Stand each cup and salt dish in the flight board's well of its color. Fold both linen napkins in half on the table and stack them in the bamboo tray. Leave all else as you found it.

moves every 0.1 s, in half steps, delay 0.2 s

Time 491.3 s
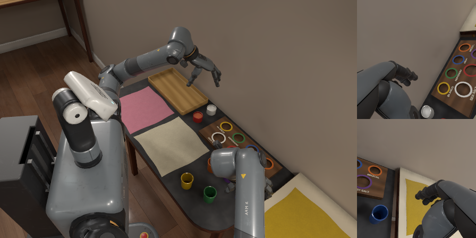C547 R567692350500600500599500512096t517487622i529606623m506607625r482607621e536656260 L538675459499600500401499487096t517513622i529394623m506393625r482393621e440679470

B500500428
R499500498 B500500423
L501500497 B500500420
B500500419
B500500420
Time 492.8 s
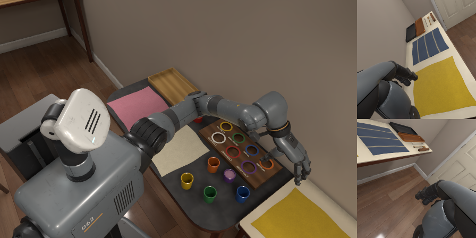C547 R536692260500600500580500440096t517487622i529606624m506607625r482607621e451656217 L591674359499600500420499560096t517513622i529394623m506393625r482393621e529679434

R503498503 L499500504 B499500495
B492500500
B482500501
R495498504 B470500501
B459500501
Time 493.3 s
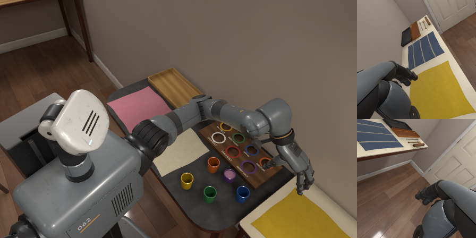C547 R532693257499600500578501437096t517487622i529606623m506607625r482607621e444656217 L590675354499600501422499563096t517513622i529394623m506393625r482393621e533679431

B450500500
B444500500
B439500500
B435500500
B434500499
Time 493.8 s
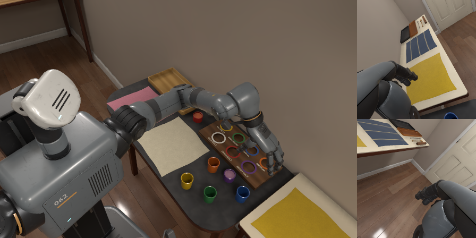C547 R512692274500600500578500437096t517487622i529606623m506607625r482607621e426656232 L570674371499600500422499562096t517513622i529394623m506393625r482393621e515679445

B435500499
B438500499
B444500500
B451500500
B459500500
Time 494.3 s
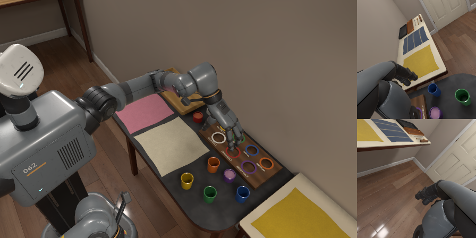C547 R484692296500600500578500437096t517487622i529606623m506607625r482607621e399656253 L543674392500600500422500563096t517513622i529394623m506393625r482393621e488679467

B470500500
B481500500
hold
B499500504
B501500511
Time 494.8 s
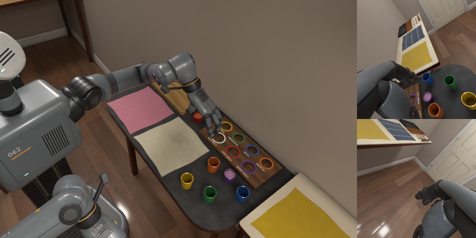C547 R471692307500600500578500437096t517487622i529606623m506607625r482607621e383656266 L529674403500600500422500563096t517513622i529394623m506393625r482393621e472679479

B500500520
L498498505 B500500529
B500500537
R501500502 B500500544
L503502501 B500500550
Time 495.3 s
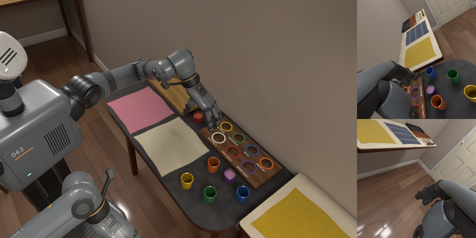C547 R477692312500600500582500442096t517487622i529606623m506607625r482607621e389656266 L529674412499600500418499557096t517513622i529394623m506393625r482393621e468679484

R501500502 L501500502 B500500555
B500500561
B500500567
B500500571
L498500501 B500500575
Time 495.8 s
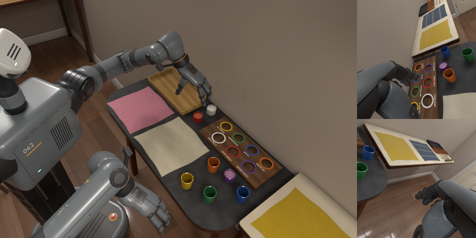C547 R491692334500600500592500460096t517487622i529606623m506607625r482607621e414656271 L522674443499600500408499540096t517513622i529394623m506393625r482393621e448680499

R501500502 B500500578
B500500582
B500500584
B500500584
B500500584
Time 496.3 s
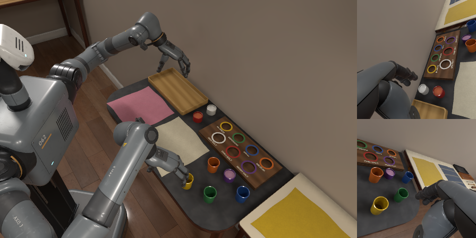C547 R503692369500600500599500488096t517487622i529606623m506607625r482607621e447656286 L501674482499600500401499512096t517513622i529394623m506393625r482393621e415680514

B500500583
B500500582
B500500580
B500500577
B500500573
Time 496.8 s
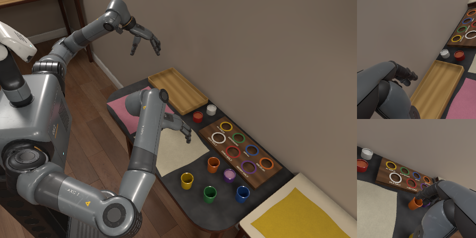C547 R504692408500600500598500519096t517487622i529606623m506607625r482607621e476656312 L467674515499600500402499481096t517513622i529394623m506393625r482393621e376680519

B500500568
B500500564
B500500558
R501500497 B500500552
L502500499 B500500544
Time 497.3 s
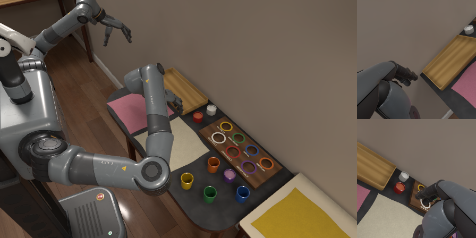C547 R496692440500600500590500544096t517487622i529606623m506607625r482607621e494656341 L433674534500600499410499456096t517513622i529394623m506393625r482393621e342680514

B500500537
B500500530
B500500523
R501500497 L502498499 B500500515
L504498499
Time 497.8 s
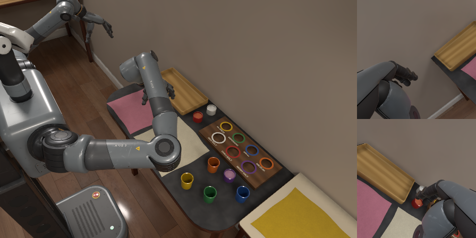C547 R488692457500600500582500557096t517487622i529606623m506607625r482607621e501656359 L411674540500600499418499443096t517513622i529394623m506393625r482393621e323680507

hold
hold
hold
hold
hold
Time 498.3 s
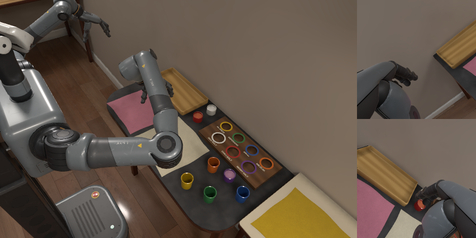C547 R487692458500600500581500558096t517487622i529606623m506607625r482607621e502656363 L409674540500600499419499442096t517513622i529394623m506393625r482393621e320679505

hold
Rr500495501
Rr502473499
Rr505441478
Rr504443453
Rr502467449
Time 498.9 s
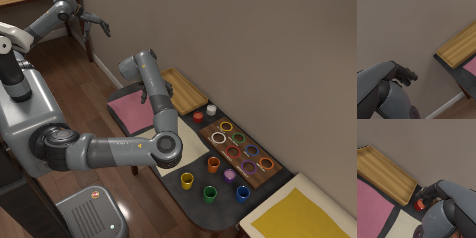C547 R487692458500600500582500558096t517487622i529606623m506607625r482603622e501656362 L409674540500600499419499442096t517513622i529394623m506393625r482393621e320679505

hold
Rr500499490
Rr500500497
hold
R497502503503500501500
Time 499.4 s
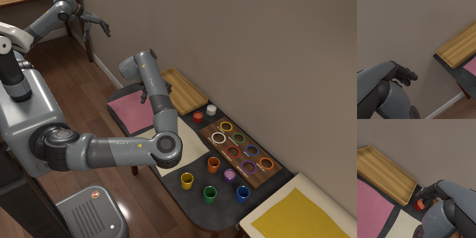C547 R487692458500600500582500558096t517487622i529606623m506607625r487540568e501656362 L409674541500600499419499442096t517513622i529394623m506393625r482393621e320679505

R492504507506502506500
R484508514511502513500
R477512520515504520500e499512498
R469514526519506525500e501508496
R462514530524508532500e499514496
R453512535528510539500e499526496
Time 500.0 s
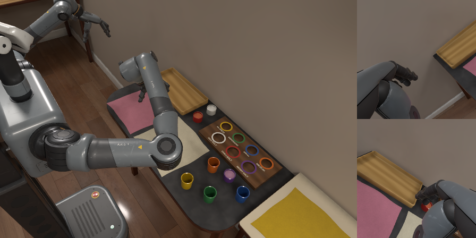C547 R483694462491599508582503557096t517487622i529606623m506607625r487540567e501659362 L409674540500600499419499442096t517513622i529394623m506393625r482393621e320679505

R448508539531512548500e499534490
R442502541534516556500e498534488
R442494541535520564500e496536489
R440486540536522572500e495542487
R446474540534526581500e494540487
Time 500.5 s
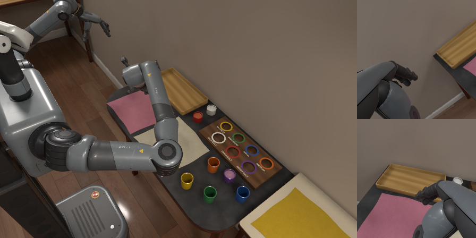C547 R469696473457583535583522551096t517487622i529606623m506607625r487540567e501665361 L409674541500600499419499442096t517513622i529394623m506393625r482393621e320679505

R454464537533528588500e493542486
R465452533533530596500e490546482
R482444527532532605500e487548481
R503440520530534612500e485550480
R524440513528534619500e482552479
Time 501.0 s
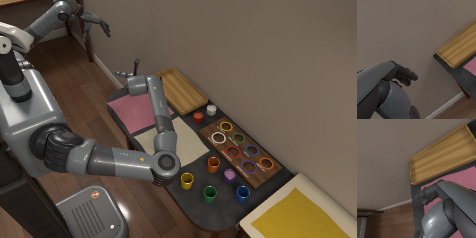C547 R455688484430528565566560545096t517487622i529606623m506607625r487540567e499676358 L409674541500600499419499442096t517513622i529394623m506393625r482393621e320679505

R546444503530532623500e480550477
R568452494530530625500e477550476
R585466483531530627500e475550477
R601478474535528626500e472550480
R610480468542528621500e473548488
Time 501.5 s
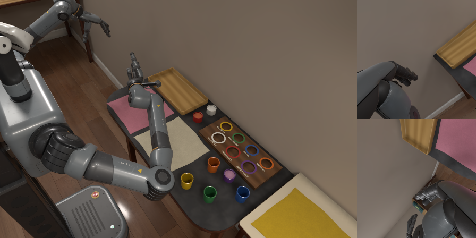C547 R464668488480440578489580559096t517487622i529606623m506607625r487540567e495689352 L409674541500600499419499442096t517513622i529394623m506393625r482393621e320679505

R618462468553526617500e475544508
R632444471563528609500e481538536
R645434473569532603500e483534561
R653446471569536603500e482528578
R649474466570536605500e481522585
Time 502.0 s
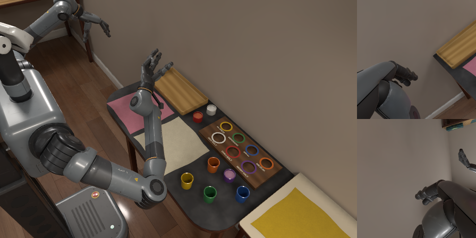C547 R494660479563438547451516586096t517487622i529606623m506607625r487540567e488700352 L409674540500600499419499442096t517513622i529394623m506393625r482393621e320679505

R636508464567534604500e478516584
R615542467562534601500e477510580
R590570473557536599500e476504578
R564588482552534594500e474502572
R539596491546534590500e473498569
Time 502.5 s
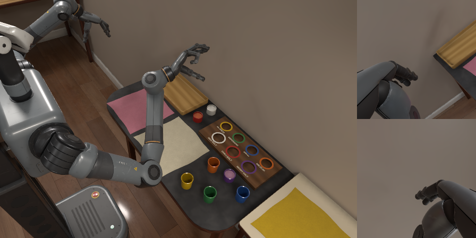C547 R537658467598520496517431571096t517487622i529606623m506607625r487540567e483706373 L409674541500600500419499442096t517513622i529394623m506393625r482393621e320679505

R515598499538532584500e475494562
R491596505531530578500e475492555
R475588508524526570500e476494548
R468572511516522560500e480492541
R463560511512520553500e483492536
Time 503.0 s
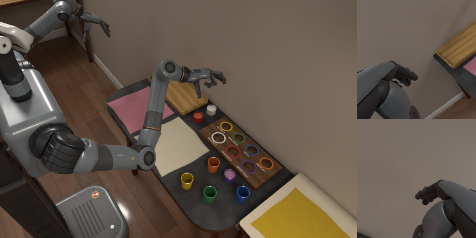C547 R544687465549587494584454527096t517487622i529606623m506607625r487540567e476705390 L409674541500600500419499442096t517513622i529394623m506393625r482393621e320679505

R463546511508516542500e484492529
R469536509505512532500e488494521
R477524506502508523500
R486512503500504513500
hold
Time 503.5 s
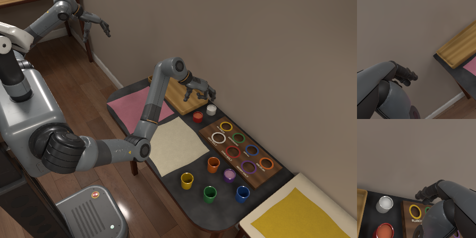C547 R534703468506600500600494507096t517487622i529606623m506607625r487540567e472704398 L409674541500600499419499442096t517513622i529394623m506393625r482393621e320679505

hold
R500500500
hold
R503500501t500502501i500498501m500498500
R511508509500504500500t500507502i499493501m500492500
R525516519501508497500t500511502i499489501m500488500
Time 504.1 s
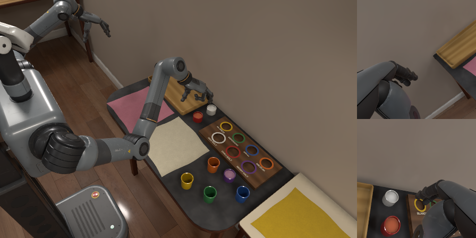C547 R532704468500600500600500506096t517487622i529606623m506607625r487540567e471704399 L409674541500600499419499442096t517513622i529394623m506393625r482393621e320679505

R532522525500510494500t500510501i499488500m500488500
R535524528500512494500t500512500i499489500m500488500
R538526529500512494500t500510500i500495500m500495500
R538528531500514494500t500503500i500495500m500495500
R538530531500514494500i500499500m500499500
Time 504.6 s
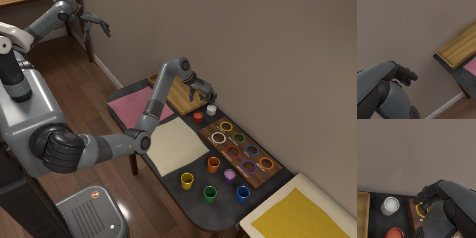C547 R539710474504600499600496497070t517503624i527589625m506590625r487540567e472700402 L409674541500600499419499442096t517513622i529394623m506393625r482393621e320679505

R539530533502512493500t500507500i500496500m500495500r500500499
R536530530502512493500t500500499i500499500m500498500r500501500
R530528526500512494500t500501500i500498500m500498500
R525528523500510494500t500499500i500501500r500500501
R520526521501506496500
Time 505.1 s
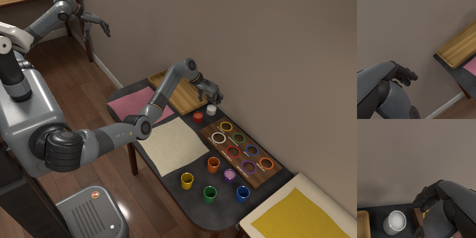C547 R550718482509600498598491485062t517507624i527586625m506586625r487541566e472689410 L409674541500600500419499442096t517513622i529394623m506393625r482393621e320679505

R514514510501504497500
R505504502
hold
hold
R502520499e502502499
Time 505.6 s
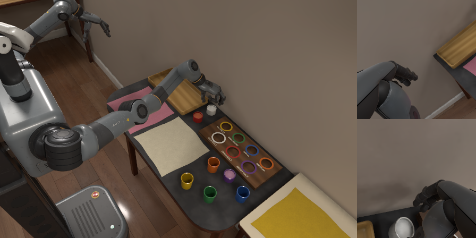C547 R554722485511599498597488480062t517507624i527586625m506586625r487540567e469677418 L409674541500600499419499442096t517513622i529394623m506393625r482393621e320679505

R503538501e493494504
R502540499
R501528502
R500526500t500502500i500497500m500497500e498502501
R501520502t500504500i500495500m500495500e509510489
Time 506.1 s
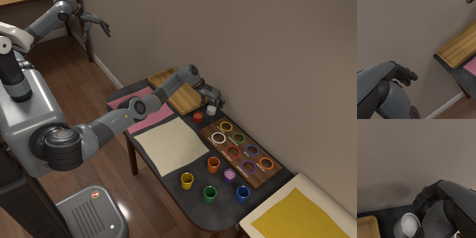C547 R554729485512599498597488480062t517507624i527586625m506586625r487540567e468676419 L409674541499600499419499442096t517513622i529394623m506393625r482393621e320679505

R501526497t500504500m500495500e514512485
R499520496t500504500i500495500m500495500e509508490
Rt500504500i500495500m500495500
Rt500504500i500495500m500498500
Rt500504500i500495500m500501500
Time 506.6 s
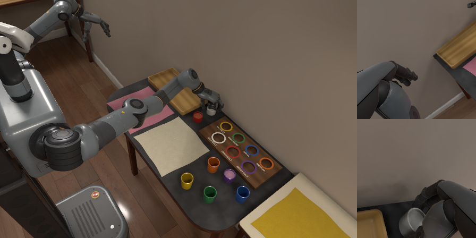C547 R554734485512599498597488480052t517512624i527580625m506580625r487540567e469677418 L409674541499600499419499442096t517513622i529394623m506393625r482393621e320679505

Rt500504500i500495500
Rt500504500i500495500
Rt500502500i500499500m500498500
R500500500t500508499i500496499m500495499r500500498
Rt501514497i500493498m500492498r500500497
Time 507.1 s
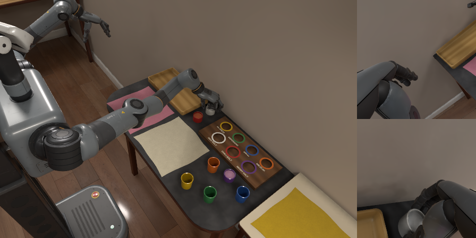C547 R554734485512599498597488480045t517516624i526575625m506580625r487540567e469677418 L409674541500600499419499442096t517513622i529394623m506393625r482393621e320679505

Rt501515497i499492498m500493498r500500497
Rt502516497i499490498m500492498r500500497
Ri499491499m500493499r500500497
R497500499r500500497
R497492497498496501500r500500497
R502472493500494500500e552528448 Le500500500
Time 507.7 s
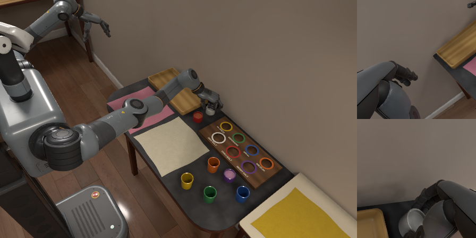C547 R554734485512599498597488480041t517518623i526574624m506576624r487540562e469678418 L409674541500600499419499442096t517513622i529394623m506393625r482393621e320679505

R504462488502492499500r500501497
R511460477502492499500
R508460468500480500500
R507462447500468500500r500501499
R509468433500464500500
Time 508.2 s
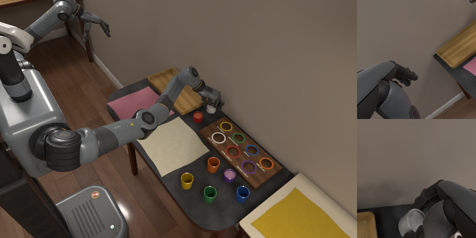C547 R554729483512599498598488485041t517518623i526574625m506576624r487541558e479682407 L409674541500600499419499442096t517513622i529394623m506393625r482393621e320679505

R509480427500462500500
R509492427500462500500
R509496429500462500500
R509498429500464500500
R509500427501464502500
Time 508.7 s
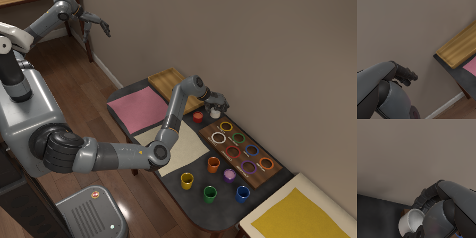C547 R556721466512599502598488518041t517518623i526574625m506576624r487542557e491692378 L409674540500600499419499442096t517513622i529394623m506393625r482393621e320679505

R509502429501464502500
R510506431500464500500
R508512436500468500500
R506516445500476500500
R504510469500486500500
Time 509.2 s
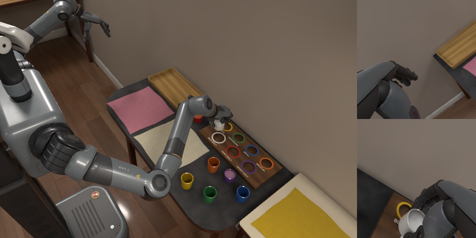C547 R559722447511599506586488550041t517518623i526574625m506576624r487542557e492694352 L409674540500600499419499442096t517513622i529394623m506393625r482393621e320679505

hold
hold
hold
hold
R499512496496502508500
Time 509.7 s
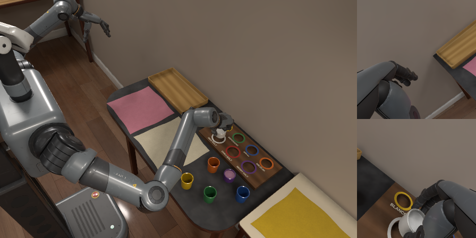C547 R559724440510599507579488560041t517518623i526574625m506576624r487542557e491694344 L409674540500600499419499442096t517513622i529394623m506393625r482393621e320679505

R497524497491500511500
R497528499493500509500
R498526501
R499520498
R499514498t501512499i499493499m500495499
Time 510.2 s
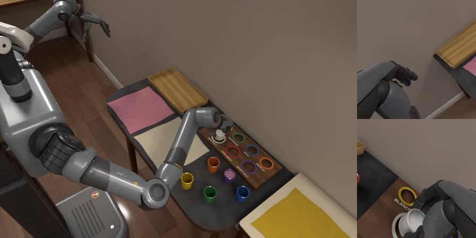C547 R559728439504600503580495560041t517518623i526574625m506576624r487542557e491694346 L409674541499600499419499442096t517513622i529394623m506393625r482393621e320679505

R500510500t500504500i500498500m500498500
R500506500t500499500i500501500m500501500
R500504500i500502500
Rt500499500i500502500m500502500
Rt500498500i500502500m500503500
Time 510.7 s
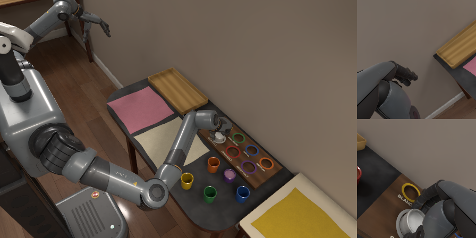C547 R559731439504600503580495560043t517516624i526575625m506576625r487542557e491695346 L409674540500600499419499442096t517513622i529394623m506393625r482393621e320679505

Rt500495500i501506500m500506500r500499501
Rt500492500i501509500m500508500r500499505
Ri501508500r500499505
Rm500503500r500499506
R500494500t500499500r500499505
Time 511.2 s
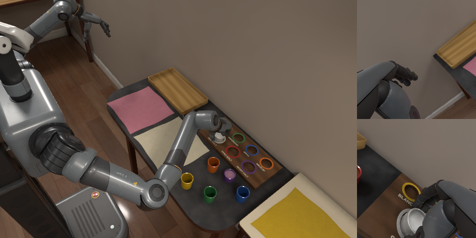C547 R559732439504600503580495560055t517511624i527582625m506583625r487541559e490695346 L409674541500600499419499442096t517513622i529394623m506393625r482393621e320679505

R499462498
R497428492r500500502
R485416474
R469426452498498501500
R455452431
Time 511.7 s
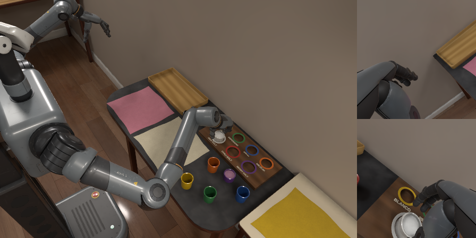C547 R559726439504600503580495560062t517508624i527586625m506586625r487540566e492693346 L409674541499600499419499442096t517513622i529394623m506393625r482393621e320679505

R447480415499498503500
R443498408e461480399
R442502406497498503500
R443502408
R441502408
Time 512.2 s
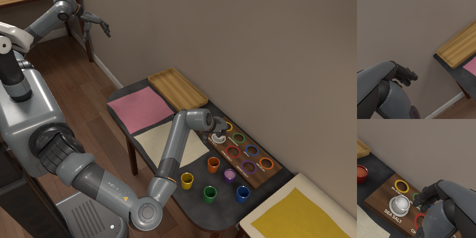C547 R547713420504600503579496561062t517508624i527586625m506586625r487540566e486688325 L409674541500600499419499442096t517513622i529394623m506393625r482393621e320679505

R441502408499500504500
R441502408498498505500
R442506410
R445514413
R459530430497500503500
